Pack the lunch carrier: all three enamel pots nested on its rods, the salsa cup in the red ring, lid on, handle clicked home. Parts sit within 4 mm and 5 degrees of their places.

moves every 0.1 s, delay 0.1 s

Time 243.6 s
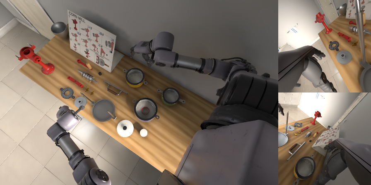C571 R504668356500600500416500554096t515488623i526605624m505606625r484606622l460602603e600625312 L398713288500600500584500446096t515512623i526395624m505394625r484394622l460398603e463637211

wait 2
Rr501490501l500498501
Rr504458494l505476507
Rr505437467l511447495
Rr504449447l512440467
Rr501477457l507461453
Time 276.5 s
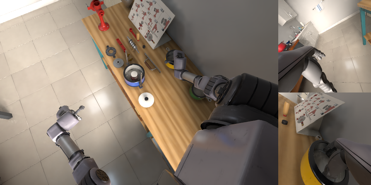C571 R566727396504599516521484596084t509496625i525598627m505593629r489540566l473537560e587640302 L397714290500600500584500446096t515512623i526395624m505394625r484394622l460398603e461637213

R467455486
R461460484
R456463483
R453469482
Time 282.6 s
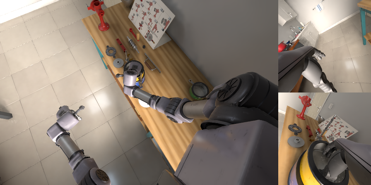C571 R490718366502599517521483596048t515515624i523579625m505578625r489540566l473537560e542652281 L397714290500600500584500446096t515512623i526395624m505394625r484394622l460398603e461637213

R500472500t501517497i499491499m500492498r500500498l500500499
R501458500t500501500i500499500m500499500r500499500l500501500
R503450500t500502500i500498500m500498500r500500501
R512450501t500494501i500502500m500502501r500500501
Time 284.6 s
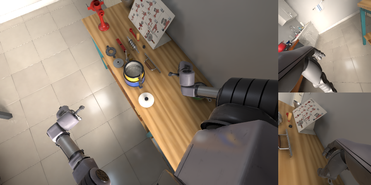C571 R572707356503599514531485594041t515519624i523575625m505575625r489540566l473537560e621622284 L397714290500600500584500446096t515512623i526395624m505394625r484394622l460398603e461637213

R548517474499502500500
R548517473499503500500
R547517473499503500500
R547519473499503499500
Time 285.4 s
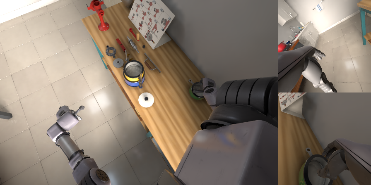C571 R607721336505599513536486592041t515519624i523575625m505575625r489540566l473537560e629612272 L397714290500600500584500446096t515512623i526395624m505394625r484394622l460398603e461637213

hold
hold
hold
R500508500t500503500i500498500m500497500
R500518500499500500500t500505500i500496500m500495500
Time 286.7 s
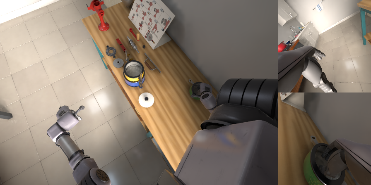C571 R608737335504599512536487592021t516530623i522567625m505565624r489540566l473537559e620626269 L397714290500600500584500446096t515512623i526395624m505394625r484394622l460398603e461637213

Rt498486502i501508501m500507502r500500501l500500501
Rt496473501i502517501m500514501
Ri502520502
Rt498481500i502520500m500514500
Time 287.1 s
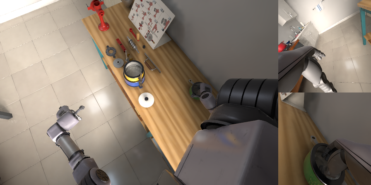C571 R608737335504599512536487592040t513518625i523577626m505570625r489540566l473538559e620626269 L397714290500600500584500446096t515512623i526395624m505394625r484394622l460398603e461637213

Rt498479498i502517499m500515501
Ri502520497m500516501
Rt498477497i502520497m500517502
Rt498474496i502520496m500518502
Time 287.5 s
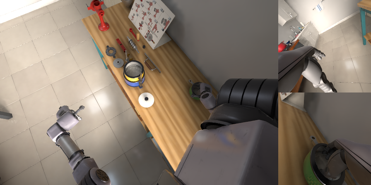C571 R608737335504599512536487592045t512518625i524585627m505571624r489540566l473538560e620626269 L397714290500600500584500446096t515512623i526395624m505394625r484394622l460398603e461637213

Ri502520496m500519502
Rt498474498i502520496
hold
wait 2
R500487500
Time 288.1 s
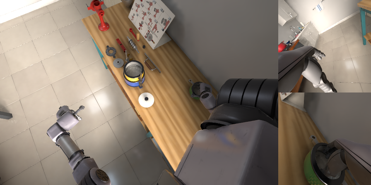C571 R608737335505599512536488592050t512518626i524591627m505575626r489540566l473538560e620626269 L397714290500600500584500446096t515512623i526395624m505394625r484394622l460398603e461637213

R497474502
R490463508
R479457514
R470458518500501500500
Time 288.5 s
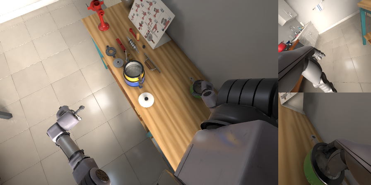C571 R606728337505599512537487592050t512518626i524591627m505576626r489540566l473538560e625619270 L397714290500600500584500446096t515512623i526395624m505394625r484394622l460398603e461637213

R465463520
R461466522500502500500
R461468523
R460470524500502499500
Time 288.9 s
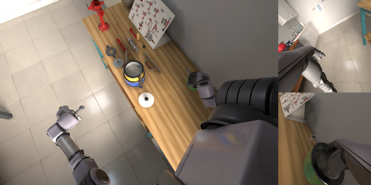C571 R590710346505599511539488591050t512518626i525591627m505576626r489540566l473538560e628612282 L397714290500600500584500446096t515512623i526395624m505394625r484394622l460398603e461637213

R459471524
R458471523500501500500
R458472522500501500500
R456474520500502500500
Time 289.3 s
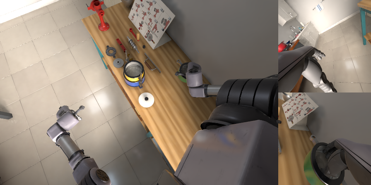C571 R575699354505599511540488591050t512518626i525591627m505576626r489540566l473538560e625614291 L397714290500600500584500446096t515512623i526395624m505394625r484394622l460398603e461637213

R454475518500502500500
R453476515
R451477514500501500500
R450479512500502500500
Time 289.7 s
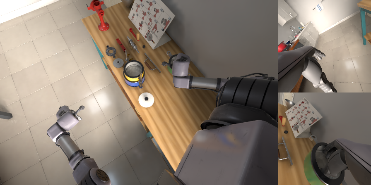C571 R556689362506599511542488590050t512518626i525591627m505576626r489540566l473538560e613625295 L397714290500600500584500446096t515512623i526395624m505394625r484394622l460398603e461637213

R449481510
R448482507500502500500
R448485504
R447486502501502500500
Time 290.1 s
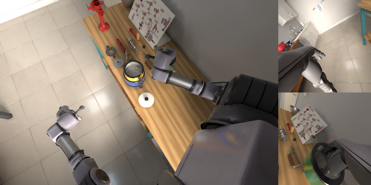C571 R532680366506599510545489589050t512518626i525591627m505576626r489540566l473538560e581646292 L397714290500600500584500446096t515512623i526395624m505394625r484394622l460398603e461637213

R446488500
R445489499500502500500
R446490499500502500500
R448492499500502500500
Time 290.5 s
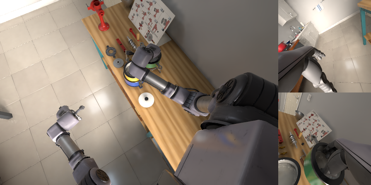C571 R513676366507599510547488588050t512518626i525591627m505576626r489540566l473538560e558651289 L397714290500600500584500446096t515512623i526395624m505394625r484394622l460398603e461637213

R452495499
R463499499
R476503500
R490504500
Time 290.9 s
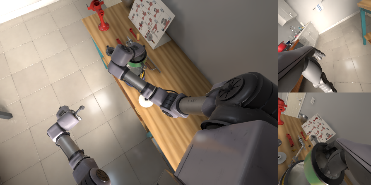C571 R491674366507599510548488587050t512518626i525591627m505576626r489540566l473538560e534649286 L397714290500600500584500446096t515512623i526395624m505394625r484394622l460398603e461637213

hold
R500500500
hold
R500501500
R500510500499501500500
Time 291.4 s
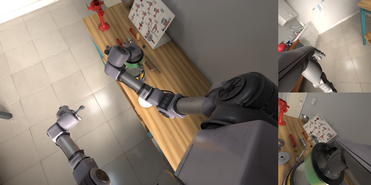C571 R490674366507599510548488587050t512518626i525591627m505576626r489540566l473538560e533649286 L397714290500600500584500446096t515512623i526395624m505394625r484394622l460398603e461637213

R500521499498501500500
R500528499
R500530500
R500525500
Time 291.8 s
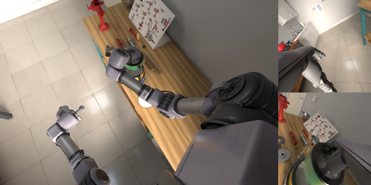C571 R490684366507599508549490586050t512518626i525591627m505576626r489540566l473538560e534650285 L397714290500600500584500446096t515512623i526395624m505394625r484394622l460398603e461637213

R500518500
R500510500
hold
hold
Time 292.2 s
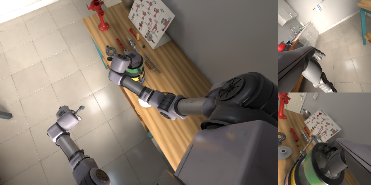C571 R490691366507599508549490586050t512518626i525591627m505576626r489540566l473538560e535650285 L397714290500600500584500446096t515512623i526395624m505394625r484394622l460398603e461637213

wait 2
R499500500
R499504500
R499508500
R500512500
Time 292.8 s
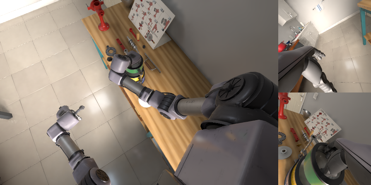C571 R490691366507599508549490586050t512518626i525591627m505576626r489540566l473538560e534650285 L397714290500600500584500446096t515512623i526395624m505394625r484394622l460398603e461637213

R500516500
R500520500
R500522500
R500517500
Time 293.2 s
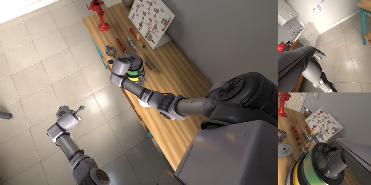C571 R490698366507599508549490586050t512518626i525591627m505576626r489540566l473538560e534650285 L397714290500600500584500446096t515512623i526395624m505394625r484394622l460398603e461637213

R500512500
hold
hold
hold
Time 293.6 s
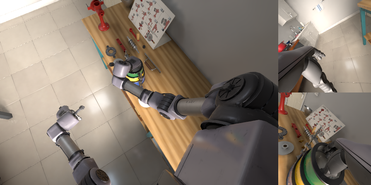C571 R490704366507599508549490586050t512518626i525591627m505576626r489540566l473538560e534650285 L397714290500600500584500446096t515512623i526395624m505394625r484394622l460398603e461637213

R501500501t503484498i500504498m500494499
R502500501t503487498i500500498m500493499
R502500501t502491498i500499498m500493499
Rt501495499i500500499m500496500
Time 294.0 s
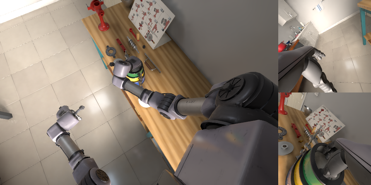C571 R490704366507599508549489587044t515517625i524583626m505570626r489540566l473538560e534650285 L397714290500600500584500446096t515512623i526395624m505394625r484394622l460398603e461637213

R500501500500500500500t500499500i500499500m500498500
R500500500t500502500i500496500
Rt500505500i499493500
R500498499t500506500i499490500
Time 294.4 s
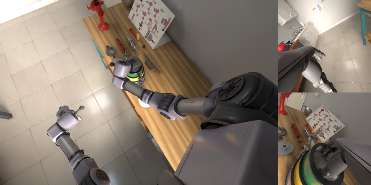C571 R490704366507599509549489587040t515518625i523579626m505567626r489540566l473538560e534650285 L397714290500600500584500446096t515512623i526395624m505394625r484394622l460398603e461637213

R500487500t500506500i499490500
R500473500t500505500
R500457500t500508499i500495499m500496499
R502449499t502524492i499488496m500489495r500500498l500500498
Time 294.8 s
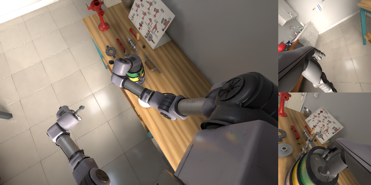C571 R490696366507599508549489587028t515525625i522568626m505567625r489540566l473538560e535650285 L397714290500600500584500446096t515512623i526395624m505394625r484394622l460398603e461637213

R507448496t500501500i500499500m500501500r500500501l500499500
R513453493500499499500t499494501r500500501
R515468491499494499500r500500501l500500501
R514483492499489500500
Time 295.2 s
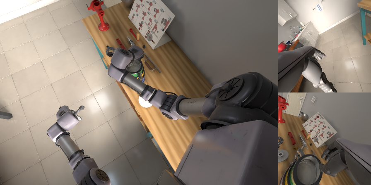C571 R494675364507599509547489587021t515530624i522566625m505566625r489540566l473537559e537650285 L397714290500600500584500446096t515512623i526395624m505394625r484394622l460398603e461637213

R515493492499485500500
R517496492499482500500
R519500490498481500500
R521503488498481501500
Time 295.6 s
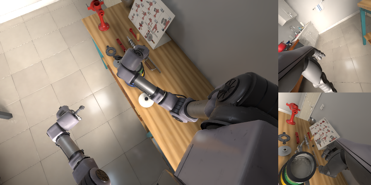C571 R501672360504600508523491597025t515527624i522567626m505567625r489540566l473538559e552653281 L397714290500600500584500446096t515512623i526395624m505394625r484394622l460398603e461637213

R523505486499480501500
R523506484499480500500
R520506482498480500500
R517507481498481501500
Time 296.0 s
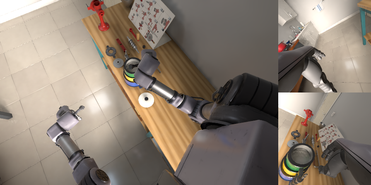C571 R510675353502600507494493600025t515527624i522567626m505567625r489540566l473538559e574651278 L397714290500600500584500446096t515512623i526395624m505394625r484394622l460398603e461637213

R514507480498481501500
R511507477498480500500
R507506476499480500500
R504506475499481500500
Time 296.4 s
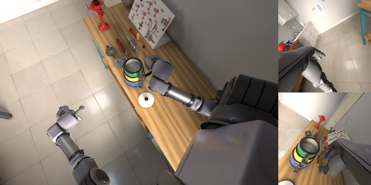C571 R515677345500600505470495595025t515527624i522567626m505567625r489540566l473538559e588647276 L397714290500600500584500446096t515512623i526395624m505394625r484394622l460398603e461637213

R502507474498481499500
R499508473498481499500
R497510474498480500500
R497513476498480500500
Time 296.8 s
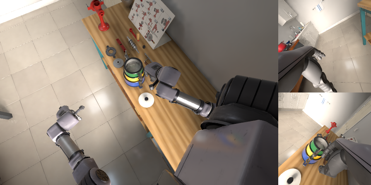C571 R515680334500600504444497583025t515527624i522567626m505567625r489540566l473538559e596644269 L397714290500600500584500446096t515512623i526395624m505394625r484394622l460398603e461637213

R498517480498481500500
R497523482498482500500
R498533483499487500500
R498544484499493500500
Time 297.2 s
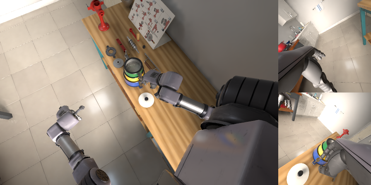C571 R514690325500600501423499564025t515527624i522567626m505567625r489540566l473538559e599642262 L397714290500600500584500446096t515512623i526395624m505394625r484394622l460398603e461637213

R498552487
R498556492
R500557496500500500500
R500554498
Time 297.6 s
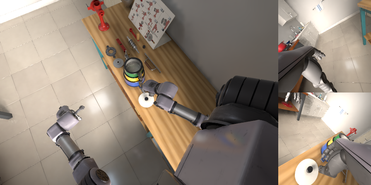C571 R513713320500600500422500562025t515527624i522567626m505567625r489540566l473538559e592645255 L397714290500600500584500446096t515512623i526395624m505394625r484394622l460398603e461637213

R500544500
R500531500
R501517500
R500506500
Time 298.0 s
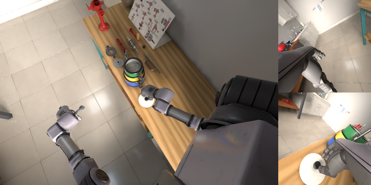C571 R513727320500600500422500562025t515527624i522567626m505567625r489540566l473538559e588647255 L397714290500600500584500446096t515512623i526395624m505394625r484394622l460398603e461637213

hold
hold
R500508500t500498500i500502500m500502500
R500517500t500495500i501506500m500505500
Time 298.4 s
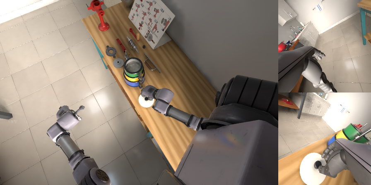C571 R513728321500600501422500562025t515527624i522567626m505567625r489540566l473538559e587648256 L397714290500600500584500446096t515512623i526395624m505394625r484394622l460398603e461637213

R499520499t500492500i501508500m500508500
R499517499
R500510500
hold
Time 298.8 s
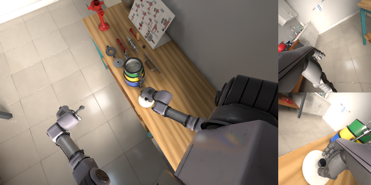C571 R513736320500600500422500562041t515519624i523575626m505575625r489540566l473538559e583649256 L397714290500600500584500446096t515512623i526395624m505394625r484394622l460398603e461637213

hold
R500500500
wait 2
R500501500t500504500i500496500m500496500
R500502499t500506500i499494500m500495500
R500502499m500495500
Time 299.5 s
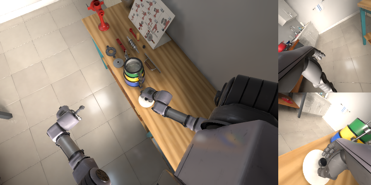C571 R513736320500600500422500562038t515520624i523573626m505573625r489540566l473538559e583649257 L397714290500600500584500446096t515512623i526395624m505394625r484394622l460398603e461637213

Rt500504500i499494500m500495500
Rt500503500i499494500m500495500
Rt500503500i499494500m500495500
Rt500503500i499494500m500495500
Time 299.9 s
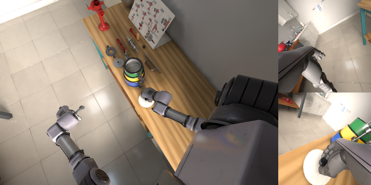C571 R513737320500600500422500562026t515526624i522566626m505567625r489540566l473538559e583649256 L397714290500600500584500446096t515512623i526395624m505394625r484394622l460398603e461637213

Rt500501500i500498499m500495500
Rt500499500i500499499m500495500
Rm500495500
Rt501511498i499493499m500496498r500500499l500500499
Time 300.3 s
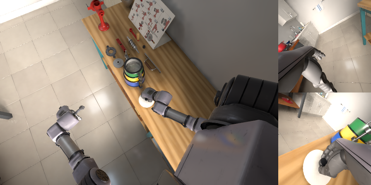C571 R513736320500600500422500562023t515524624i522563625m505561626r489540566l473538559e583649256 L397714290500600500584500446096t515512623i526395624m505394625r484394622l460398603e461637213

R500498500t502521494i499489497m500494496r500500497l500500497
R500487500t501516496i499493498m500497497
R500473501t502517495i499491497m500494497r500500497
R501460501t502518495i499489497m500492497r500500497l500500498
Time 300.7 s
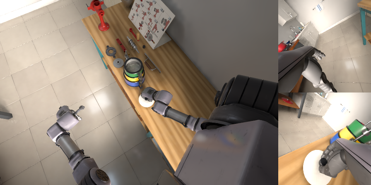C571 R513733320500600500422500562020t514527624i522563625m505562625r489540563l473538557e584649256 L397714290500600500584500446096t515512623i526395624m505394625r484394622l460398603e461637213

R500449500t503521494i499487496m500491496l500500498
R500445500t503523492i499486495m500490495r500500497l500500498
R500445500t503526491i499485495m500489495l500500498
R499444501t504527490i499484494m500488495r500501497l500501498
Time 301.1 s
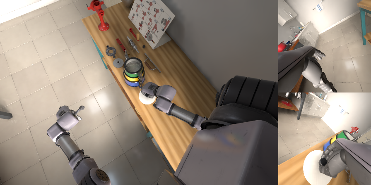C571 R513712320500600501422500562019t514528624i522562626m505561625r489540560l473538555e591645254 L397714290500600500584500446096t515512623i526395624m505394625r484394622l460398603e461637213

R497445501r500501497l500501498
R494444503l500501498
R490445505499499500500
R482450508499495500500r500501499l500501499
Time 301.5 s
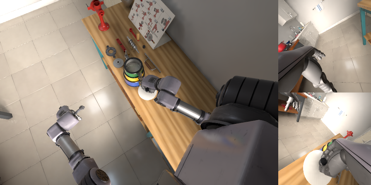C571 R512688321500600501422500562019t515528624i522562626m505561625r488541557l473539552e596644257 L397714290500600500584500446096t515512623i526395624m505394625r484394622l460398603e461637213

R474454511500491500500
R463465516500486500500
R456475520500484500500
R456483527500482500500
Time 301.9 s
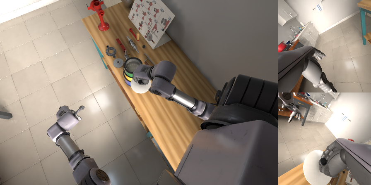C571 R497671327500600500412500547019t515528624i522562626m505561625r488542556l472540551e582649275 L397714290500600500584500446096t515512623i526395624m505394625r484394622l460398603e461637213

R462487533500481500500
R476490542500481500500
R489491548500481501500
R503494550500482501500
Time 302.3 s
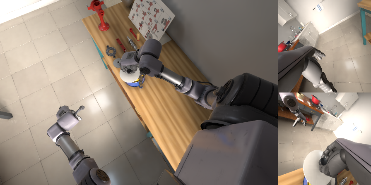C571 R486666341500600500403500524019t515528624i522562626m505561625r488542556l472540551e575647295 L397714290500600500584500446096t515512623i526395624m505394625r484394622l460398603e462637213

R510498549500483501500
R511506541500486501500
R509515533500489501500
R507530523500494500500
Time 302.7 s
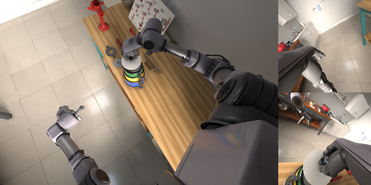C571 R489667360500600500400500501019t515528624i522562626m505561625r488542556l472540551e582631319 L397714290500600500584500446096t515512623i526395624m505394625r484394622l460398603e461637212

R505540517500498500500
R503541508
R501530503
R500516501
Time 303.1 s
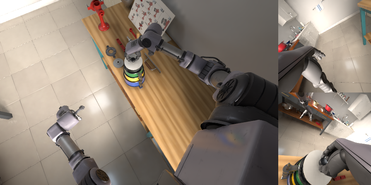C571 R491683366499600500400499497019t515528624i522562626m505561625r488542556l472540551e577635317 L397714290500600500584500446096t515512623i526395624m505394625r484394622l460398603e461637213

R500506500
hold
hold
R499502500498500501500
